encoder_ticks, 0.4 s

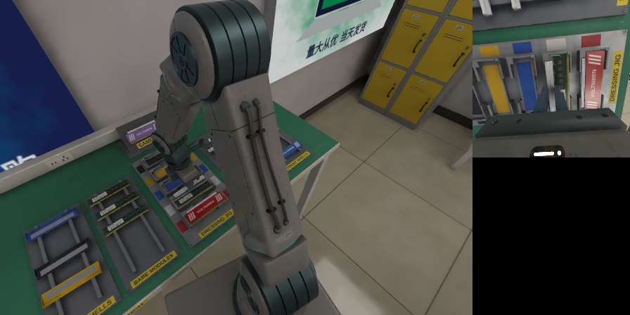R joints -1 24 12 127 -17 31 104, 449 63 42, 2 -7 -100, -97 -23 0, 13. Torso joints 521. Base. Camera -7 116 674, 59 -29 -76, -44 -90 0
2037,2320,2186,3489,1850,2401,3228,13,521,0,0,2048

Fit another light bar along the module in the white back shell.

2043,2334,2189,3492,1854,2382,3222,7,521,0,0,2048
